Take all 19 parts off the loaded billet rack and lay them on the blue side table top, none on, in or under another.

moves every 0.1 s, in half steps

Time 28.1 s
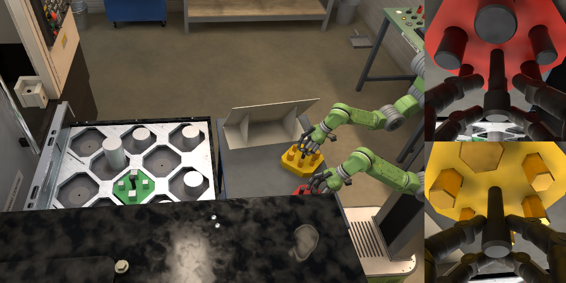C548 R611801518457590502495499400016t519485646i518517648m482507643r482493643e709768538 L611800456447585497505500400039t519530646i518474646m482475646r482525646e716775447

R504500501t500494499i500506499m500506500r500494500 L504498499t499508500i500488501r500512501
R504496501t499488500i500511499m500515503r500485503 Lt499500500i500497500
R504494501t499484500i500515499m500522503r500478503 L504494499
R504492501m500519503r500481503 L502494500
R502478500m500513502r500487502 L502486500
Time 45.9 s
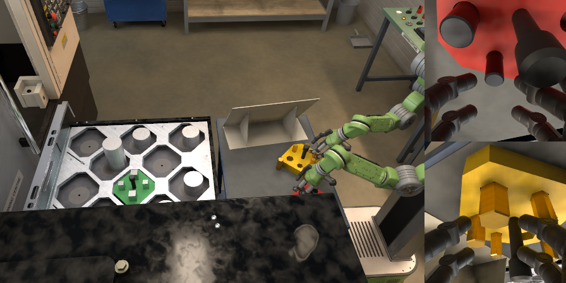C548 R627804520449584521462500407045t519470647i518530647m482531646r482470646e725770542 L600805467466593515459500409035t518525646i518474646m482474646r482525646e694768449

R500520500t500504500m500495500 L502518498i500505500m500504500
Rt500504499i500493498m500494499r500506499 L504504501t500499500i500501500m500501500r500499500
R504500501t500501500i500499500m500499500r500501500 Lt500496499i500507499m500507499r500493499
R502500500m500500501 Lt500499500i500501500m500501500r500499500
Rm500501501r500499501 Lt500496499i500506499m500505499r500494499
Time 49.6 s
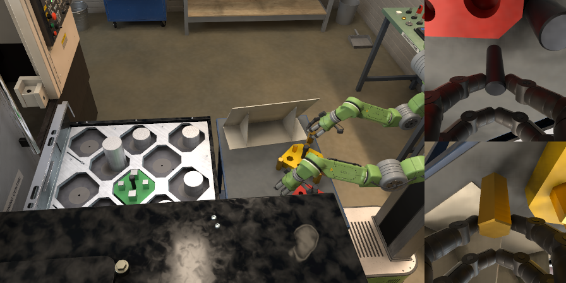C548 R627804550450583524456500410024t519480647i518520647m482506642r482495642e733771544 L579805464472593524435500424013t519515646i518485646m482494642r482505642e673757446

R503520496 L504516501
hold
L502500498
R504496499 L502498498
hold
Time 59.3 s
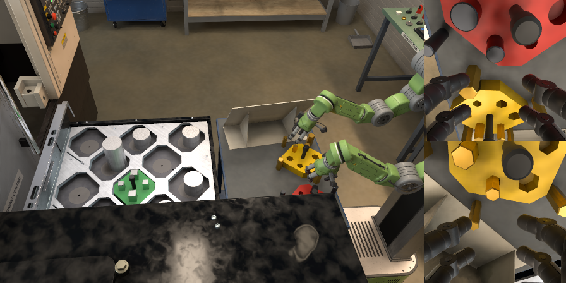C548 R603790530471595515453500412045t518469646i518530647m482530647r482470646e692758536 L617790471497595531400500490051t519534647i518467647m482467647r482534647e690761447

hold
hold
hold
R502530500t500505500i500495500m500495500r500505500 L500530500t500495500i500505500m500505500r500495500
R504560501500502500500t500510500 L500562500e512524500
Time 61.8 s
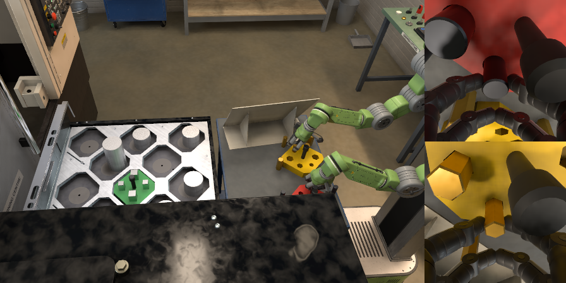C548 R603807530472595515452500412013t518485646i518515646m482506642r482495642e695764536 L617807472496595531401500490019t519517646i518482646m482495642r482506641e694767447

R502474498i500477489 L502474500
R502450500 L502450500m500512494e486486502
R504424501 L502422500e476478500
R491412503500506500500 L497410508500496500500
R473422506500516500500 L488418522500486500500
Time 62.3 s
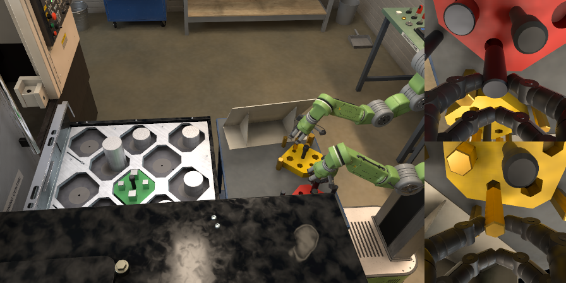C548 R602792530472595515451500413013t518485646i518515646m482506643r482495643e692758536 L616792472495595531401499488019t519517646i518482647m482495643r482506642e690762447

R452446510500524500500e463476494 L479446539500476498500e479462517
R435472513500530500500 L469472550500470500500e478476523
R428494516500534498500 L469494554500466500500e485488526
R431504515500536500500 L469506554500464500500
R447524511500534502500 L477524543500466502500
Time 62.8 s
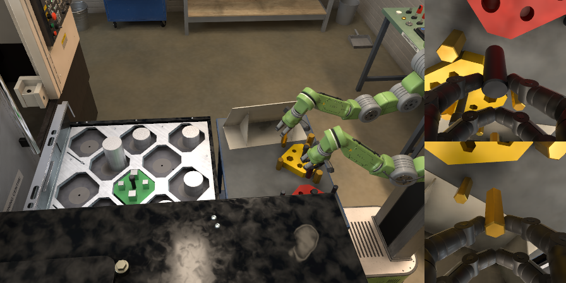C548 R586786534478595523429500430013t518485646i518515646m482506643r482495643e673749533 L608786485488595528408500462019t519517646i518482647m482495643r482506642e686757453

R470558507500528502500 L487556526500472502500
R489578502500522502500 L498578510500478502500
R500580500500518502500 L502580502502482502500
R504566499500512502500 L503566496502488502500
R506546499 L503544496500494502500
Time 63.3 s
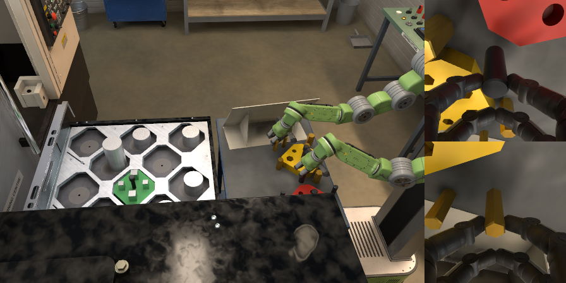C548 R581804536483595527416501446013t518485646i518515646m482506643r482495643e668751532 L606804488483595526417500445019t519517646i518482647m482495643r482506642e690764455

R504524499 L505522497
R504508499 L504506499
hold
hold
hold
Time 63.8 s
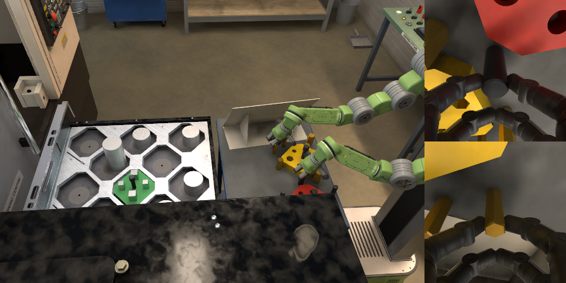C548 R581808536483595527416500446013t518485646i518515646m482506643r482495643e669753532 L606808488482595525417499444019t519517646i518482647m482495643r482506642e691765454

R502500500t500508497i500488495m500493497r500507497 L502500500t500491497i500514495m500506497r500493497
Rt501500500i500499500m500499500r500501500 Lt499500500i500501500m500501500r500499500
R504500501t500499500i500501500m500501500r500499500 L502500500t500501500i500499500m500499500r500501500
R504500499t500499500i500502500m500502500r500499500 Lt500501500i500499500m500499500r500502500
Rt500498500i500502500r500498500 Lt500502500i500498500m500498500r500502500
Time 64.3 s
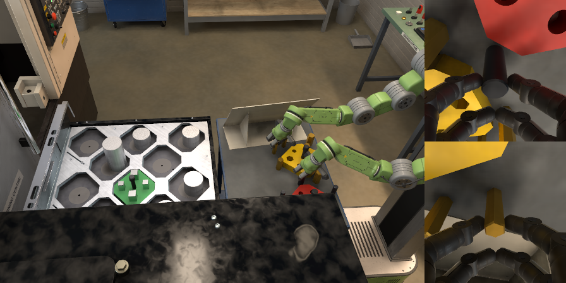C548 R581808536483595527416500446018t518483647i518517647m482507643r482493643e669753532 L606808488482595525417499444024t519519647i518479647m482493643r482508643e691765454

R502496498500502500500t500498500i500502500m500502500r500498500 L502496498t500503500i500498500m500497500r500502500
R502482500500506500500t500491500i500508500m500512502r500488502 L502484498500496500500t500509500i500492500m500486502r500513502
R506466501500510500500t500487500i500513500m500520503r500480503 L502468498502490500500t500513500i500488500m500479503r500520503
R518444501500518500500t500487500i500514500m500521503r500479503 L508448491502480500500t500515500i500485499m500475503r500524503
R539434498500526500500m500515502r500485502 L516436478504472503500t500509500i500490500r500518502
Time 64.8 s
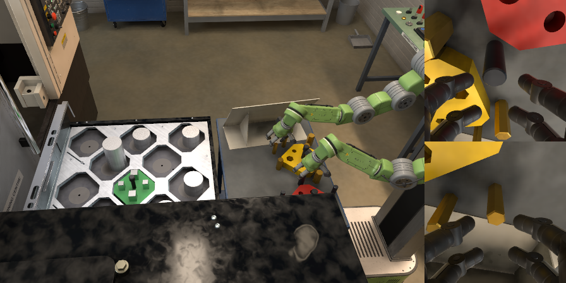C548 R583802536485595528412500453042t518471647i518528647m482524646r482476646e668751532 L606802487480595525422500438048t519533647i518468647m482474646r482526646e691764454

R565446497500530500500r500492501 L530446456504468503500i500495500m500489501
R588466497500530500500m500504500r500496500 L543466436502468502500i500498500m500495500r500505500
R598480496500528498500e559510502 L553478426502468502500e527510486
R600486495501528496500 L554482422502468502500
R598488496503528496500r500499500 L553486424503470505500r500501500
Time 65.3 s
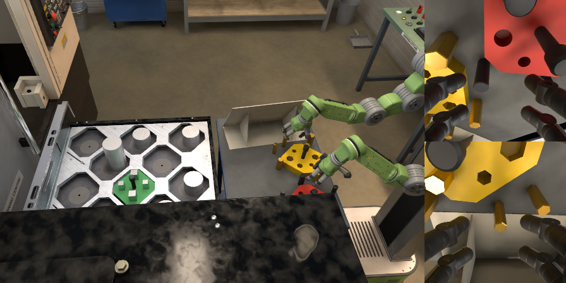C548 R604792534491595530403498477050t518467647i518533647m482532647r482468647e682754532 L616792471470593520443499417057t519536647i518463647m482464647r482536647e703768449

R592490497502528498500 L551488427502472502500
R572490496500522498500 L540490444500476500500
R549494498501514496500 L526494464500484500500
R524498500 L513498482
Re508480501
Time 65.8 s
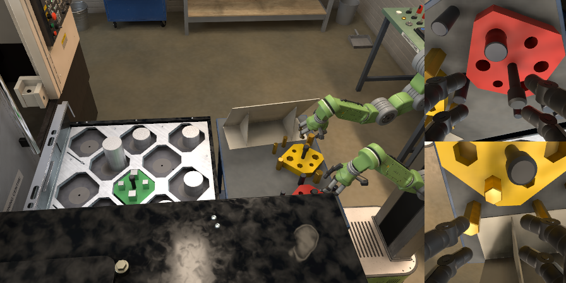C548 R620790534497595532400499492050t518467647i518533647m482533647r482467647e693754533 L625790458465592516459500409058t519536647i518463647m482463647r482537647e713769445

R502500500500502498500e502480500 Le498502500
hold
hold
hold
hold
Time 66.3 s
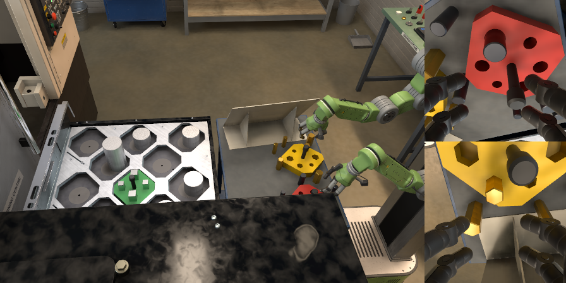C548 R620790533498595532400500493050t518467647i518533647m482533647r482467647e694751534 L625790458466593515459500409058t519536647i518463647m482463647r482537647e713770445

R502530502500498500500t500505500i500495500m500495500r500505500 L500530500t500495500i500505500m500505500r500495500
R500562502 L500560500
R500574502500496500500t500505500i500495500m500495500r500505500 L502572500t500494500i500505500m500505500r500495500
R500562502t500505500i500495500m500495500r500505500 L502562500t500494500i500506500m500505500r500495500
R504540501t500505500i500495500m500495500r500505500 L504540501i500506500m500505500r500495500
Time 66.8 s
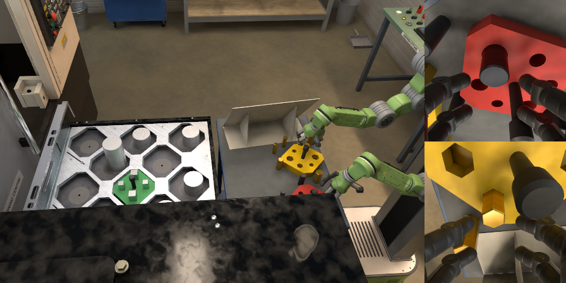C548 R620804534498595532400501491039t518473647i518528647m482527647r482473647e695760534 L624803458466593515458500409046t519530647i518468647m482469647r482532647e717774445

R504518501t500503499i500495499m500495499r500505499 L504518501t500495499i500507499m500507499r500493499
Rt500509497i500487496m500487496r500513496 Lt500499500i500502500m500502500r500498500
R502500500t500501500i500499500m500499500r500501500
Rt500499501m500502501 Li500499500
Rt500496502
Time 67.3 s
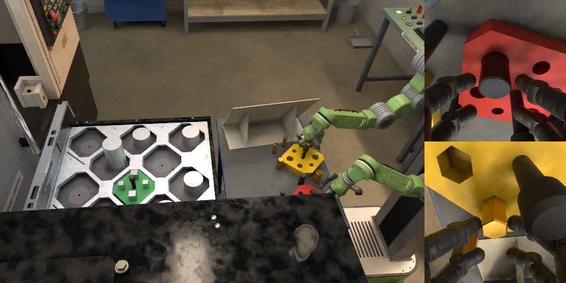C548 R620806534497595532400500491027t518478646i518521646m482521646r482479646e695761534 L625806458466593515459500409038t519527647i518473647m482473647r482527647e718774445

Rt500501501i500499501m500499501r500501501 Lt500496500i500504500m500503500r500497500
Rt500508500i500492500m500492500r500508500 Lt500491500i500509500m500508500r500492500
Rt500512500i500488500m500488500r500512500 Lt500487500i500512500m500512500r500488500
Rt500503499i500497499m500497499r500503499 Lt500487500i500513500m500512500r500488500
Rt500506496i500490495m500493496r500508496 Lt500497499i500503499m500505500r500494500
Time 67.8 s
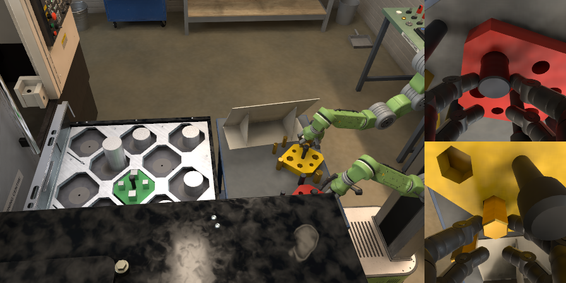C548 R620806534497595532400500491021t518482648i518519648m482514646r482486646e695761534 L624806458466593515459500409027t519520649i518477648m482483647r482517647e718774445

Rt500512493i500481490m500486492r500514492 Lt500492496i500513495m500506497r500494497
Rt500516493i500477490m500481491r500519491 Lt500485493i500523490m500513493r500487493
Rm500486494r500513494 L502500500t500480491i500529487m500519490r500482490
R502494500t500517493i500477490m500489495r500511495 L502496500i500528488m500514493r500486493
R504480501 L502484500i500527488r500491496
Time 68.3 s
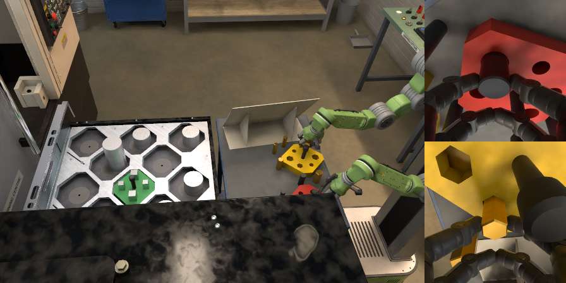C548 R620806534497595532400500491018t518483646i518517646m482506642r482494642e695761534 L624806458466593515459500409025t519519647i518478647m482494641r482506641e718774445

R502462500 L502466500r500492496
R502434500 L502436500
R500412500 L502412500
R490406500500496500500 L495404505
R471414503500490500500 L483410515
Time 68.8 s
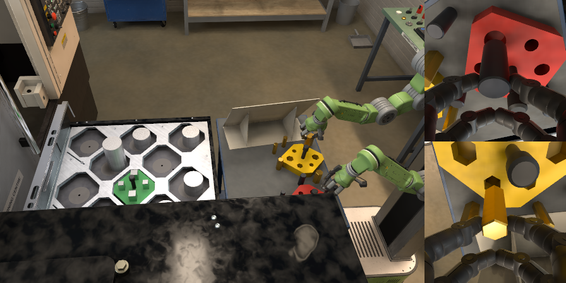C548 R619790534496595532401500489018t518483646i518517646m482506642r482494642e693752534 L624790459465593515459500409025t519519647i518478647m482494641r482506641e713769445

R439444510500480500500 L460438534
R413474514500474500500 L439468551500502500500
R400494514500470500500 L427488559
R398496513500468502500 L425494558500502500500
R402496514498466502500 L429494559
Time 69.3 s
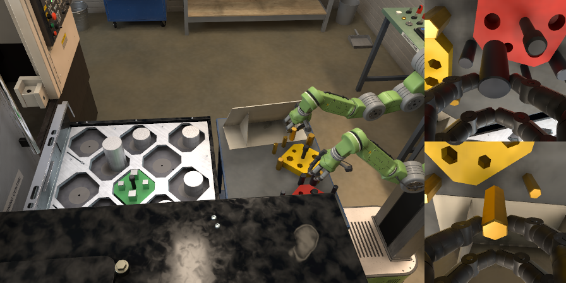C548 R596783537490595531406501467018t518483646i518517646m482506642r482494642e676746533 L608782471466593515458500409025t519519647i518478647m482494641r482506641e696762450

R407496513497466504500 L433496558500502502500
R411508511499468504500 L440510553
R421526509499472504500 L448532544
R450556506499482504500 L469560527
R480580501 L490578509
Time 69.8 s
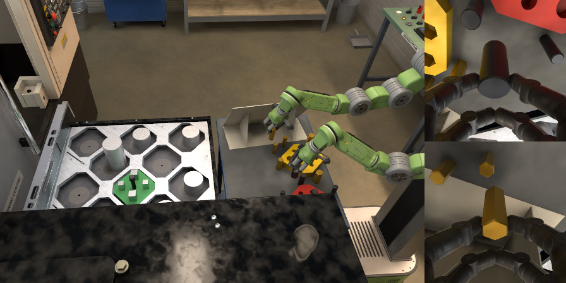C548 R574789540483595527417501445018t518483646i518517646m482506642r482494642e661741534 L593790484467593515457500410025t519519647i518478647m482494641r482506641e684758456

R500586498 L504580499
R506574499 L507568497
R506554499 L507550497
R504534499 L504530499
L502512498
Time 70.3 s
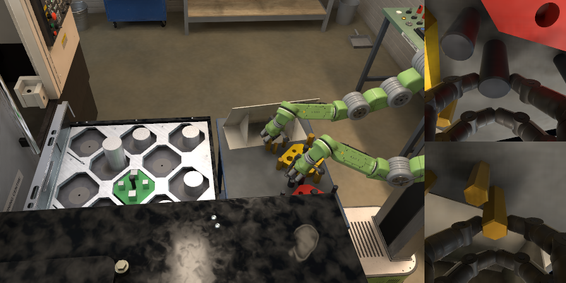C548 R574807540482595527417500444018t518483646i518517646m482506642r482494642e662747534 L593806484466593516457500410025t519519647i518478647m482494641r482506641e688763455

R504504499
hold
hold
hold
hold
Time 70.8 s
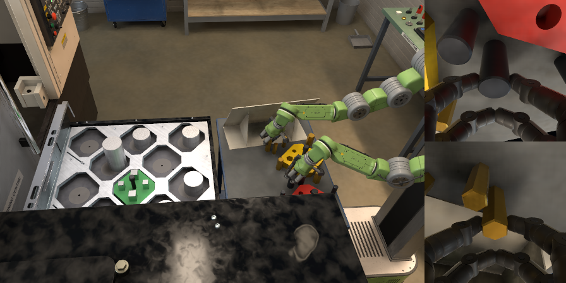C548 R574808540482595527417500444018t518483646i518517646m482506642r482494642e662748534 L593807484466593516457499410025t519519647i518478647m482494641r482506641e688764455

R506494499 L504494501
hold
hold
hold
R504500501t500509497i500488496m500494498r500506498 L502498498t500491496i500514495m500504498r500496498
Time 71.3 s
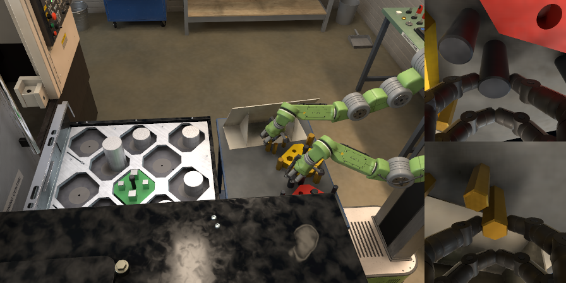C548 R574808540482595527417500444018t518483646i518517646m482506642r482494642e663748534 L593807484466593516457499410025t519519647i518478647m482494641r482506641e688764455

Rt500501500i500499500m500499500r500501500 L502500498t499500500i500501500m500501500r500499500
Rt500499500i500501500m500501500r500499500 L504500499t500501500i500499500m500499500r500501500
R504498499t500499500i500501500m500501500r500499500 Lt500501500i500499500m500498500r500502500
Rt500498499i500501499m500502499r500498499 Lt500502500i500498500m500498500r500502500
R502496498t500497500i500502500m500503500r500497500 L502498500t500502500i500498500m500497500r500503500
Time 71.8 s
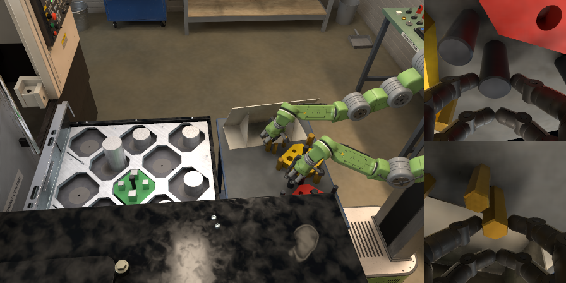C548 R574808540482595527417500444024t518480646i518520646m482508642r482492642e663748534 L593807484466593516457499410031t519523647i518475647m482492642r482508642e688764455

R502480500t500491500i500509500m500514502r500486502 L502492500t500508499i500493499m500486502r500513502
R504458501m500517504r500483504 L502486498t500509499i500492499m500481504r500519504
R504430501m500516503r500484503 L502474498t500507499i500495499m500482504r500518504
R504406499m500510502r500490502 L505464495t500502500m500488503r500512503
R502394498m500506501r500494501 L504454488502498502500r500506501
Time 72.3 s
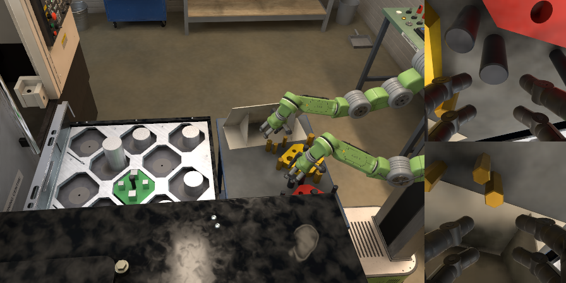C548 R574792540481595526417499444041t518472646i518528646m482526646r482474646e662745534 L593801483466593516457499410046t519531647i518469646m482472646r482529646e688763455

R504392499m500503501r500497501 L505448481502494502500
R502392500500500498500 L505448472502492502500m500498500r500502500
R502392500 L506452466502490502500
R502392500 L506454463501488504500
R504392499 L509454461501488504500
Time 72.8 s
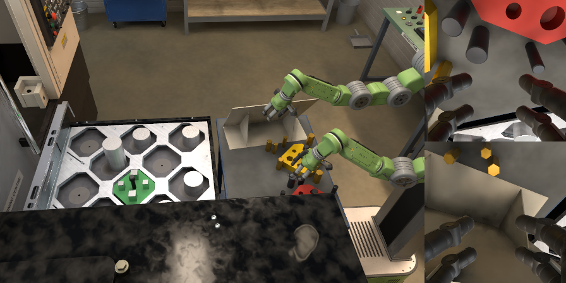C548 R574764540481595526417499444041t518472646i518529646m482528646r482472646e659732534 L594788475461591514465500406046t519531647i518469646m482469647r482531646e688761453

R504390501 L509454461501488504500
R509396508500498500500 L508454463501488504500
R528420529502488500500 L507456461501488504500
R548450553506480503500 L507456461501488504500e494498489
R563476569507474505500 L508454463499488504500
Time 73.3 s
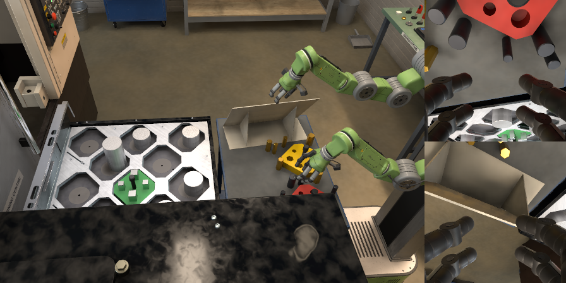C548 R580743547476594526424499435041t518472646i518529646m482528646r482472646e661721536 L595777464456589511476500403046t519531647i518469646m482469647r482531646e689760450

R570490577507470505500 L508454463499488504500
R572496579507468505500 L508454463501488504500
R570500577507470505500e585514537 L508454463501488506500e495494493
R570502577507470505500e579522536 L508456463499488506500e494490489
R572500577507470505500e561544537 L507456459499488504500e496482489
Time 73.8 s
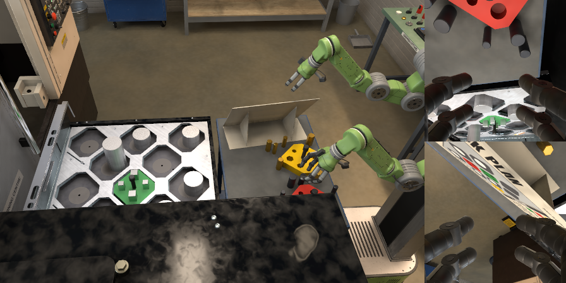C548 R599742568463590523445499416041t518472646i518529646m482528646r482472646e682730546 L596765454451587506487499401046t519531647i518469646m482469647r482531646e689758447

R572500579507470507500 L509456461501488504500
R570502577505470507500 L506454463501488504500
R569512574505470507500 L507456461499488504500
R563526569503472507500 L509456461499488506500
R541558545502482502500 L509456461499488506500
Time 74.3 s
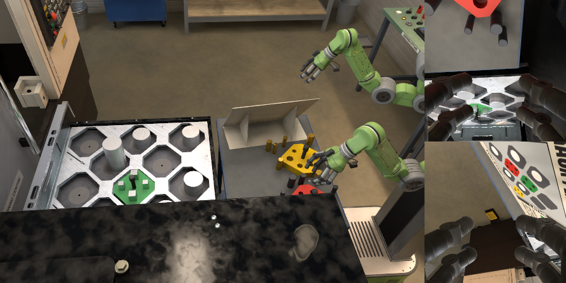C548 R616746587451586515470499405041t518472646i518529646m482528646r482472646e698742554 L598753444446584501498500400046t519531647i518469646m482469647r482531646e688753444

R519588517502494500500 L508456463499488504500
R506604503 L506462465499490504500
R502600498 L505468472499492504500
R502578498500500500500 L503476480500494502500
R502552498 L504484487500496502500
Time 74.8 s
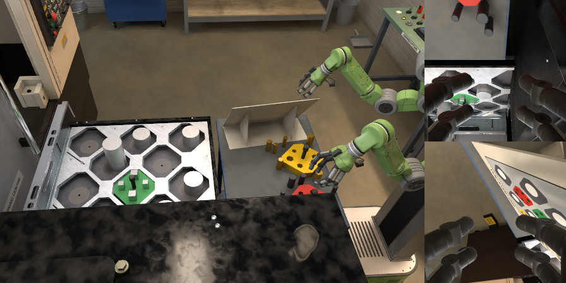C548 R616770588451586514471500404041t518472646i518529646m482528646r482472646e706756552 L598745436444583497505499400046t519531647i518469646m482469647r482531646e687749442

R504524501
R504508499
hold
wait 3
R502498500
R500498500
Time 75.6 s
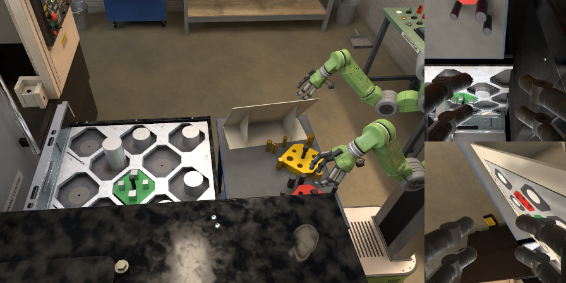C548 R617772588451586515471500404041t518472646i518529646m482528646r482472646e707758552 L599744436444583496506499400046t519531647i518469646m482469647r482531646e687749442

hold
hold
hold
B500496500
B500485501
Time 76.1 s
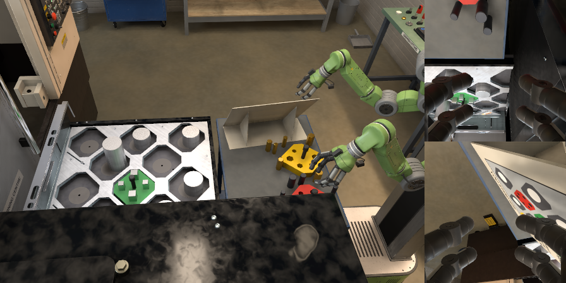C548 R616772588451586515471500404041t518472646i518529646m482528646r482472646e707758552 L599744436444583496506499400046t519531647i518469646m482469647r482531646e687749442

B500471503
B501460504
B501454504
B501456504
Re494516501 B500464503
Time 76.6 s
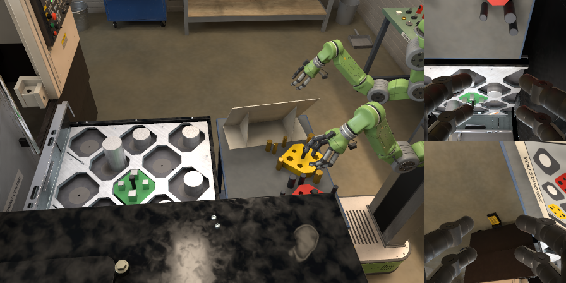C548 R613773610451586513472499404041t518472646i518529646m482528646r482472646e705758572 L598744458444583495507498400046t519531647i518469646m482469647r482531646e686749461

Re493512503 B500479502
L506502479 B500492501
B500497502
B501494504
B501488505
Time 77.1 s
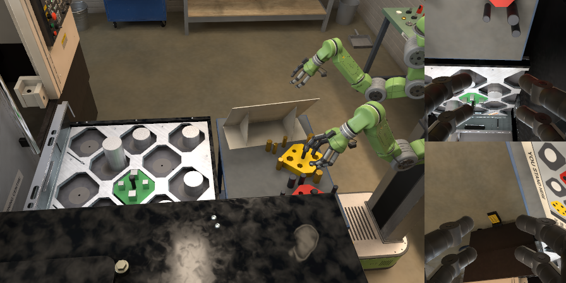C548 R612771610451586514473500404041t518472646i518529646m482528646r482472646e703759578 L598744457444583495508500400046t519531647i518469646m482469647r482531646e686749467

B502481506
B502475508
B503471511
B503468513
B503464514
